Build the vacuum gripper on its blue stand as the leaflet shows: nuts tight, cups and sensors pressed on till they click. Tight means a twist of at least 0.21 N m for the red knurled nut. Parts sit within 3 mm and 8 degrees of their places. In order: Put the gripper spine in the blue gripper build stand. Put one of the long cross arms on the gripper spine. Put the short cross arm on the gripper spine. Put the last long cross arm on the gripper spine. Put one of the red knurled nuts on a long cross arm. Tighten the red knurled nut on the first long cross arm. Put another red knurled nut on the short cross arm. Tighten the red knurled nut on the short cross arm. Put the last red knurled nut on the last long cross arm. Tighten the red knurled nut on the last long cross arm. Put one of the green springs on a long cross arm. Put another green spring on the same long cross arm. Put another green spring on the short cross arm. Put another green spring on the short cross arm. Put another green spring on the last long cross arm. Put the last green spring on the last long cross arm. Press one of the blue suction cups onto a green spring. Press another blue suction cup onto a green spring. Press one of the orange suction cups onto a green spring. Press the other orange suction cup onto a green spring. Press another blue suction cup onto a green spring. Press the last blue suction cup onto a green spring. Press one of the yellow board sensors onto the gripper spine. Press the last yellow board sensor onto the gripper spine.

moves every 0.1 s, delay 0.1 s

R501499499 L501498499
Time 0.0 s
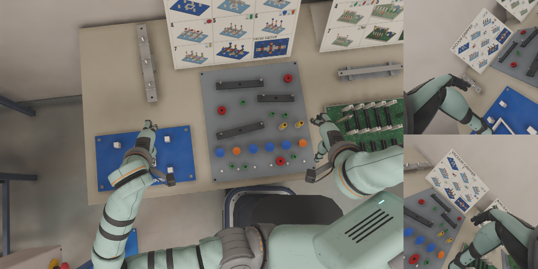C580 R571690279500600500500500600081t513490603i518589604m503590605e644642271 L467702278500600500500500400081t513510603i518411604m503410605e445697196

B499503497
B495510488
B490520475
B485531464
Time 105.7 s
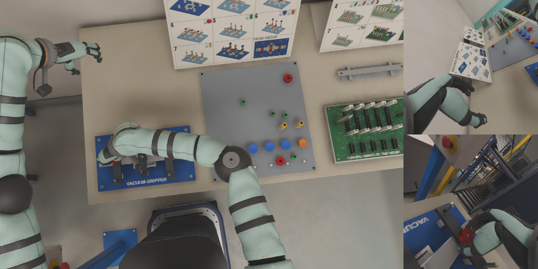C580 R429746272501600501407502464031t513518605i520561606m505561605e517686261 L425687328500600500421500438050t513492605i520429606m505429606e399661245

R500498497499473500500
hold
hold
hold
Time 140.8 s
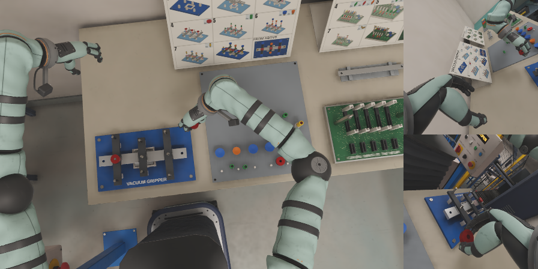C580 R491734297500600500409500458022t512521604i520555605m505556605e564685260 L425687328500600500421500438050t513492605i520429606m505429606e399661245

R472496482500483501500e471498509
R472496483500483501500
R472497483500482500500
R472498483500482500500t503515496m501493498
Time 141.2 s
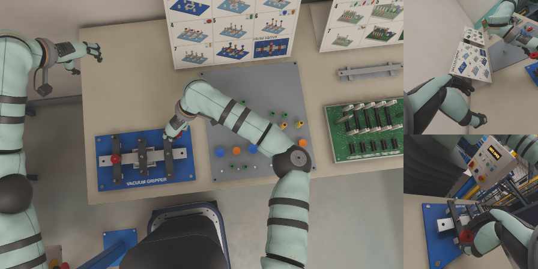C580 R477733289500600500427500432022t512521604i520555605m505556605e548685264 L425687328500600500421500438050t513492605i520429606m505429606e399661245

R472498483500482500500
R472499482500482500500
R472498482501483500500
R473498483501483500500
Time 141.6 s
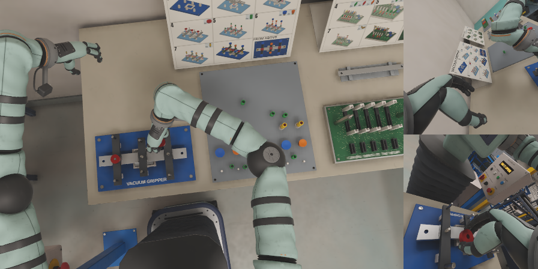C580 R465733283500600499446499416022t513521604i521555605m506556605e536685265 L425687328500600500421500438050t513492605i520429606m505429606e399661245

R473499483500483500500
R475504484500484500500
R479510486501486500500
R487514491501491500500
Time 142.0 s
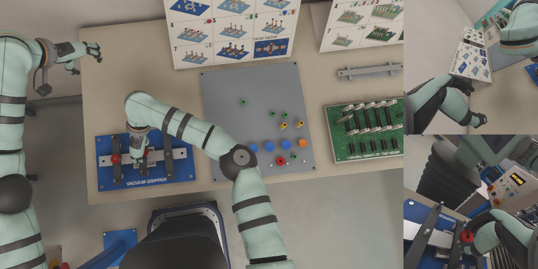C580 R452735275500600499472499404022t513521604i521555605m506556605e516685261 L425687328500600500421500438050t513492605i520429606m505429606e399661245

R496516495
R501509498
R502501499500500501500
hold
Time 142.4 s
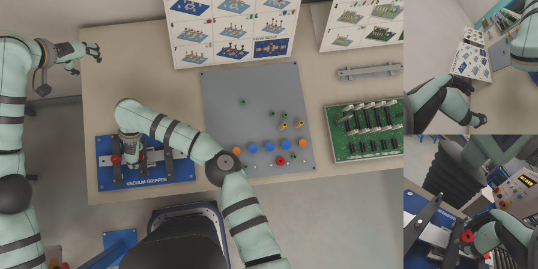C580 R449740274500600500477500403022t513521604i521555605m506556605e513687260 L425687328500600500421500438050t513492605i520429606m505429606e399661245

hold
hold
hold
R502499499
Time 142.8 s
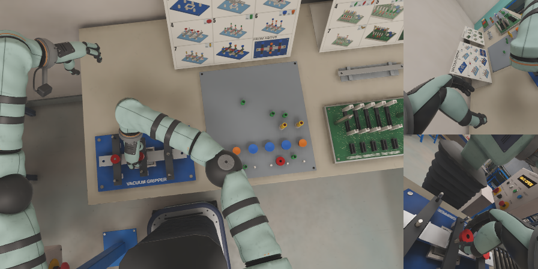C580 R449740274500600500477500403022t513521604i521555605m506556605e513687260 L425687328500600500421500438050t513492605i520429606m505429606e399661245

R503499499
R503499499
hold
hold
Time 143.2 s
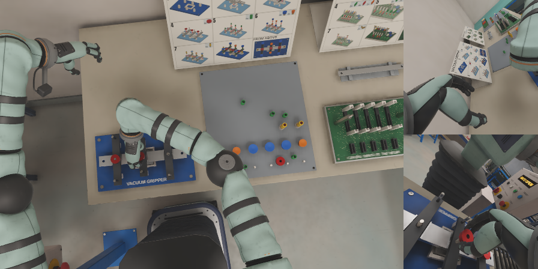C580 R450741274500600500477500403022t513521604i521555605m506556605e514688260 L425687328500600500421500438050t513492605i520429606m505429606e399661245

hold
R502500499
R502503500
R502505500
R502505499
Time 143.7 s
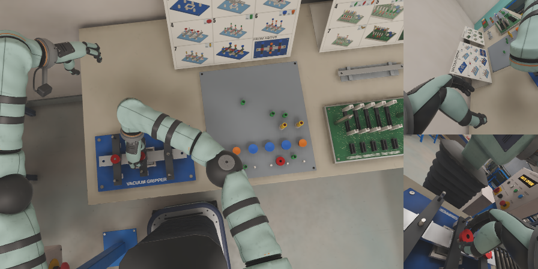C580 R450742274500600499477499403022t513521604i521555605m506556605e513688260 L425687328500600500421500438050t513492605i520429606m505429606e399661245

R501503498
R501502499
hold
hold
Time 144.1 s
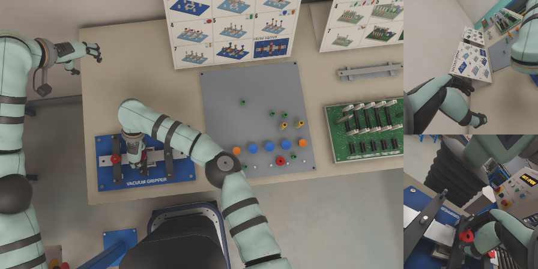C580 R450744274500600499477499403022t513521604i521555605m506556605e513689259 L425687328500600500421500438050t513492605i520429606m505429606e399661245

hold
R501502498501501500500t501512497i499493498m499494498
R501504499501502500500t501510497i499494498m499495498
R501502499500503500500t501509498m499496499
R501499499500508500500
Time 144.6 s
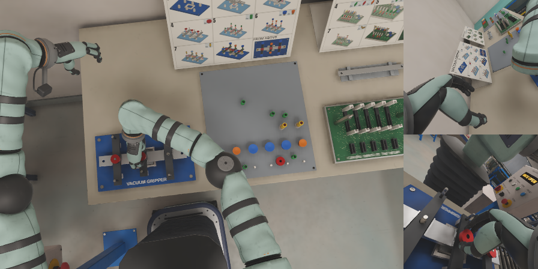C580 R450745274500600500475500403022t513521604i521555605m505556605e513690259 L425687328500600500421500438050t513492605i520429606m505429606e399661245

R501499499500526500500t501511498m500495499e527503507
R501499499500544500500t501513497m500494498
R502499500500553500500
R502499500501555501500t501512497m500495498
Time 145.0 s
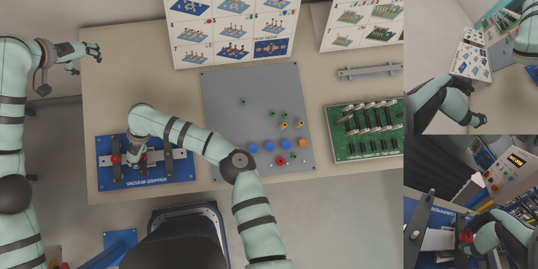C580 R450745274501600500441501419022t513520604i521555605m505556605e525691262 L425687328500600500421500438050t513492605i520429606m505429606e399661245

R502500500501554501500t501511498
R502500499500554501500
R502500499500553501500t501510498
R502500498500552501500t502509498
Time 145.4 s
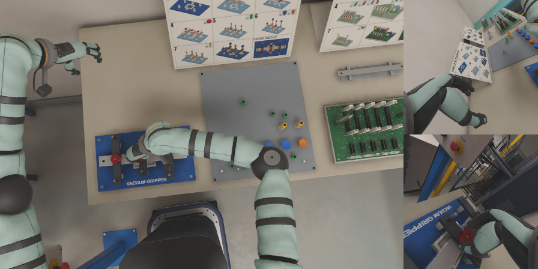C580 R450745274502600500400502500022t512522604i521556605m506557605e544688264 L425687328500600500421500438050t513492605i520429606m505429606e399661245

R501500498500553501500
R501499499501554501500t502508498i498494499
R501499499501555501500
R501499499501555500500t502509498i498493499
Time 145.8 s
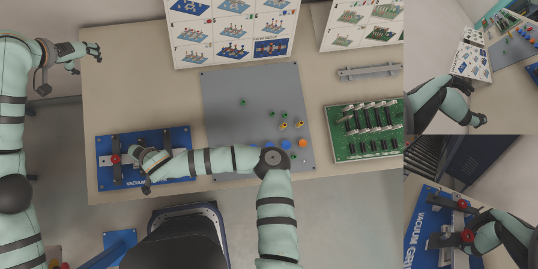C580 R450745274500600499431501573022t513521604i520556606m506557605e539694262 L425687328500600500421500438050t513492605i520429606m505429606e399661245

R501499498501555499500t501509498
R501499498501552499500
R500499498502533499500
R500499498502512499500t500507498i499494498m500495498
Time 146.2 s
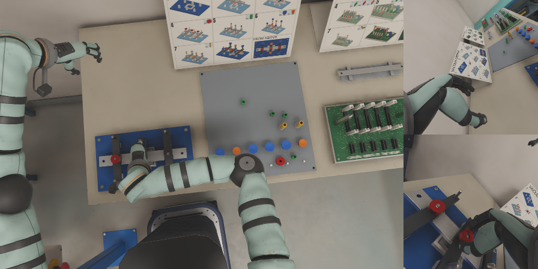C580 R450745274499600499497501600022t513521604i520556606m505556605e526699259 L425687328500600500421500438050t513492605i520429606m505429606e399661245

R501498498m500496499
R502498498500500500500t502506499
Rt502509498m500495498
hold
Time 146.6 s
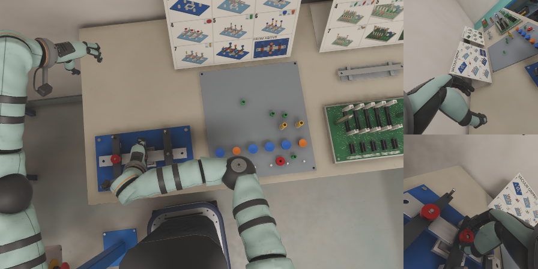C580 R450745274500600500507500600023t513521604i520556606m506557606e523700258 L425687328500600500421500438050t513492605i520429606m505429606e399661245

R501498498500499499500t500503499i500498499m500498499
R501498498500498499500t499499500i500501500m500501500
R501498499500497500500t499498500i500501500m500501500
R501498499500494500500t500498500i500501500m500502500
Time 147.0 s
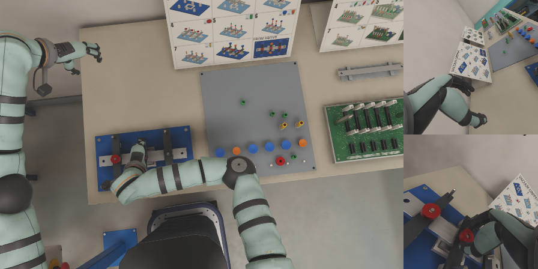C580 R450745274500600500506500600024t513521604i520557606m506558605e523700258 L425687328500600500421500438050t513492605i520429606m505429606e399661245

R501499499500477500500t500497500i500502500m500502500e519494506
R501499499500457500500i500503500m500503500
R501498499499447500500t500499500i500503500
R502498499499445500500
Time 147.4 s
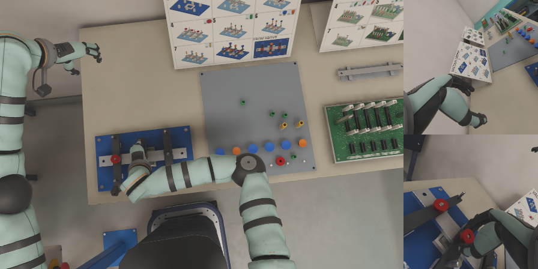C580 R450746274501600500460500592030t513517604i520560606m506561605e536696261 L425687328500600500421500438050t513492605i520429606m505429606e399661245

R502498500500445501500
R501498499499445501500
R501498499499446501500
R500498501499448501500
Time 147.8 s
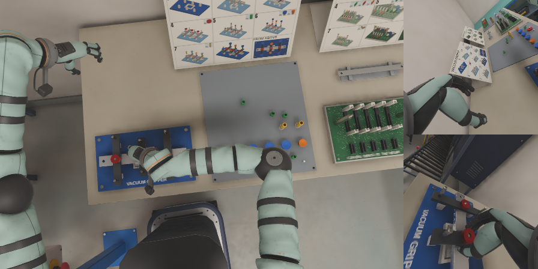C580 R451746274502600500405502531032t513517604i520561606m506562606e545688263 L426687328500600500421500438050t513492605i520429606m505429606e399661245

R499497502499448501500
R499497500499447501500
R500497498499446501500
R500498498499445500500
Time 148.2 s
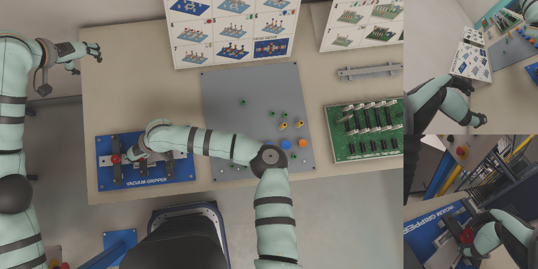C580 R451746274501600501412501453032t513517604i520561606m506562606e535690263 L425687328500600500421500438050t513492605i520429606m505429606e399661245

R499498498499445500500
R499498498499447500500
R500498498500464500500
R501497498501486499500
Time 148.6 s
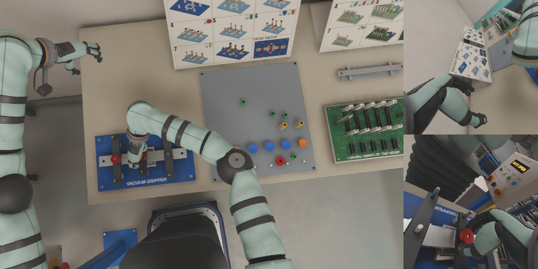C580 R450746274499600500466499406031t513517604i520561606m506562606e517689260 L425687328500600500421500438050t513492605i520429606m505429606e399661245

hold
hold
R502499499500500500500
hold
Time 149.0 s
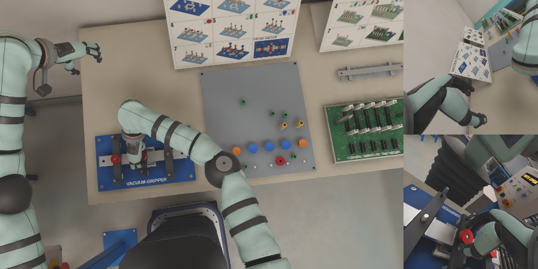C580 R450745274500600500478500403031t513517604i520561606m506562606e512689259 L425687328500600500421500438050t513492605i520429606m505429606e399661245

R500499498t500504501i500494500m500495500
R500499498500502500500m500494500
R501499498500503500500t500505500
R501498498500503500500t500504499i499498499m500499499
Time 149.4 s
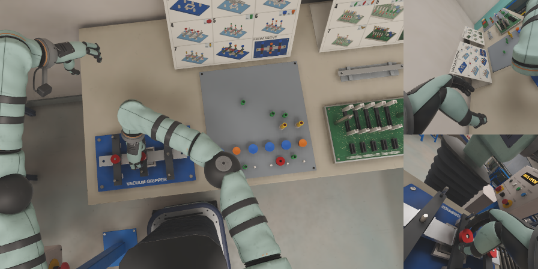C580 R450746274500600500476500403025t513520605i521557606m506557606e513689259 L425687328500600500421500438050t513492605i520429606m505429606e399661245

R501498499500512500500t501509497i499496498m500498498
R501499499500532500500t501513496i499494498m499496498
R502499499500548500500t502514496m499495498e551504510
R502498498500554501500i499494499
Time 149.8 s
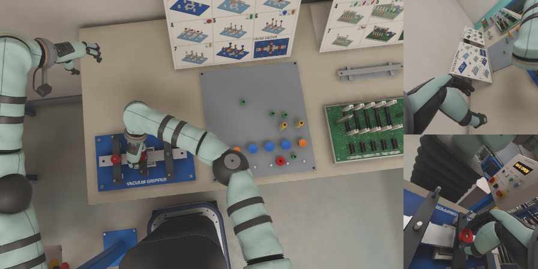C580 R450746274501600500444501417022t511521604i520556605m505555604e526690262 L425687328500600500421500438050t513492605i520429606m505429606e399661245

R502498498500555501500t503514497i499493499m500496499
R501498498500554501500t504514497
R501498498500553501500i499492498
R501499497500550501500e513490502
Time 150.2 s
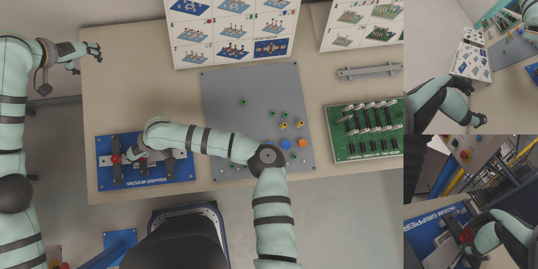C580 R450746275502600500401502486021t511522604i521556605m505556604e543684265 L425687328500600500421500438050t513492605i520429606m505429606e399661245

R500499496500548501500t505511497i498493498e506512496
R500498497500550500500t505510498i498494499m500496499e496523494
R500498497501553500500t506509498m500497499
R499498497501555501500
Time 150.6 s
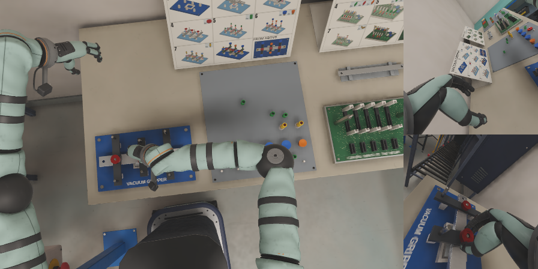C580 R450746274501600499413502550021t511522604i520557605m505556605e543689263 L425687328500600500421500438050t513492605i520429606m505429606e399661245

R499498498501555500500t504508498i499493498
R499498498501555499500t504507498
R499498498502551499500i499494498m500497499e457507492
R499498498502531499500t503508498
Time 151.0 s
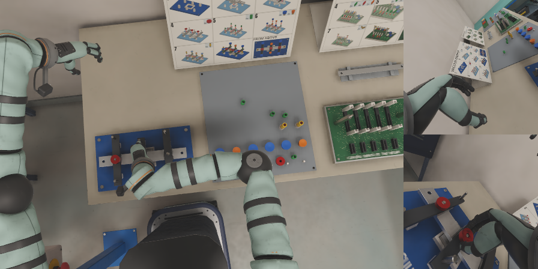C580 R451746274499600498489501599022t512522604i520557605m505556605e526697260 L425687328500600500421500438050t513492605i520429606m505429606e399661245

R499497498501510499500t504512497i499493498m500496499
Rt504513497i499492498m500495498
Rt504513497i499491498
R499498499t503510498i499493499m500496499
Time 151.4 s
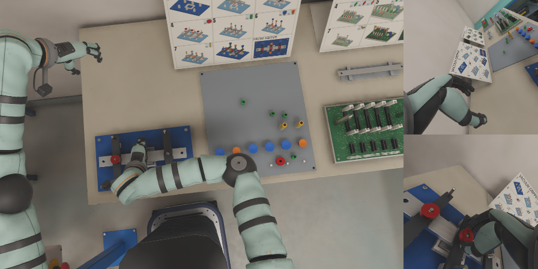C580 R450746274500600500507501600021t512522604i520557605m505556605e523697259 L426687328500600500421500438050t513492605i520429606m505429606e399661245

Rt501503500i500498500m500499500
R499498499500498500500t500499500i500501500m500501500
R499498499500496500500t500499500i500501500m500502500
R500498499500492500500t501498500i500502500m500502500
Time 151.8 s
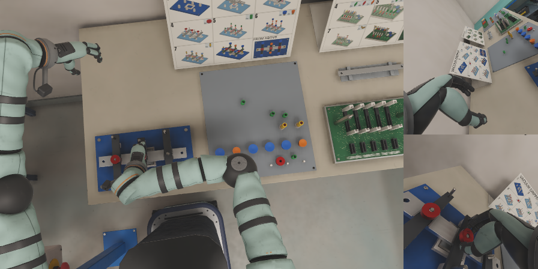C580 R450746274500600500505500600024t511521604i520558606m505557605e523697259 L425687328500600500421500438050t513492605i520429606m505429606e399661245

R500499499500475500500t501498500i500502500m500502500
R500499499500456500500i500502500m500502500
R501498499500447500500
R502498499500445501500t500499500m500501500e537484507
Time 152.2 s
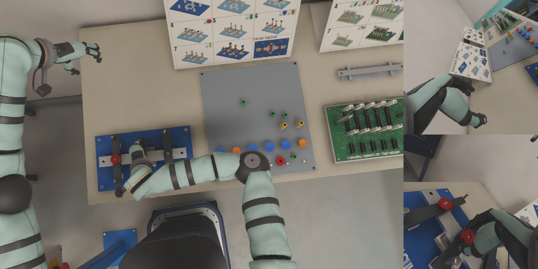C580 R450746274501600499458501591028t512519604i520560606m504560605e532696261 L425687328500600500421500438050t513492605i520429606m505429606e399661245

R502499499499445501500t500499500
R502499499499446500500m501501500
R501498500499448501500
R500497501499450501500
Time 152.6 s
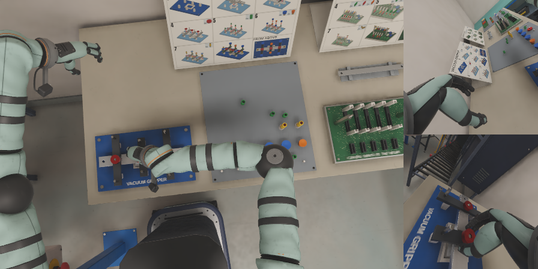C580 R450746273502600500402502520030t512518604i520561606m505561605e544686264 L425687328500600500421500438050t513492605i520429606m505429606e399661245

R500497502500450501500
R500497500499447501500
R500498498498446501500
R499498498499445501500t501499500
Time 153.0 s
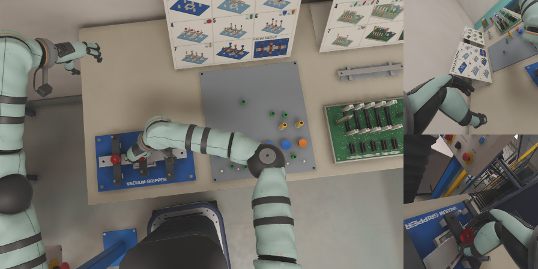C580 R450746274501600501412501453030t512518604i520561606m505561605e539688264 L425687328500600500421500438050t513492605i520429606m505429606e399661245

R499498498500445500500
R500498498500447499500
R500497498500465499500
R500497498500486499500
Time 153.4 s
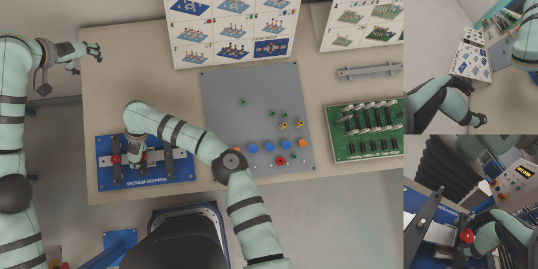C580 R450746274499600500474499403031t513517604i520561606m505561605e514689260 L425687328500600500421500438050t513492605i520429606m505429606e399661245

R502498498
hold
Rt500502500i500496499m500499500
R502499499500501500500t500505500i500494499m500495500
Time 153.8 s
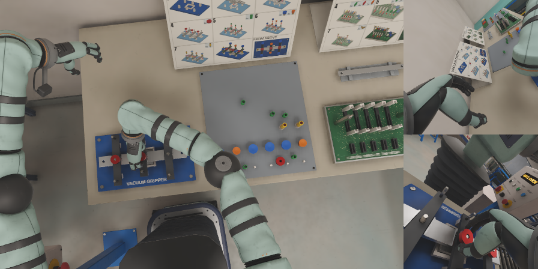C580 R450746274500600500477500403030t513517604i520560606m505561605e512688259 L425687328500600500421500438050t513492605i520429606m505429606e399661245

R502499499500502500500i500495500
R502498499500503500500t500501500i500501500m499500500
R501498499500505500500t501506499i500498499m500499499
R501499499500522500500t501512497i499495498m500496498
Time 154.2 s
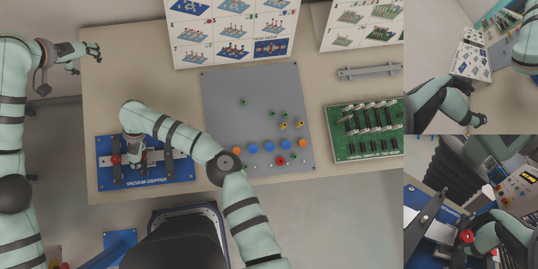C580 R450746274500600500474500404026t513519605i520558605m505558605e514689260 L425687328500600500421500438050t513492605i520429606m505429606e399661245

R502499499501542500500t501513497i499494499e545504510
R502498498501552500500t501513497m500496499
R502498499500554501500i499494499
R502499499500555501500t502514496i499492498m500493498
